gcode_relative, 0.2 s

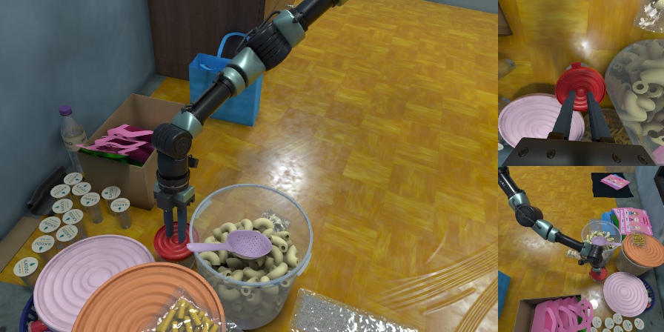R 572 157 109, 9 19 -98, -64 76 9, 23. Camera 656 654 800, -33 -65 -69, -91 40 7

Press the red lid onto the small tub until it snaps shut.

G4 P0
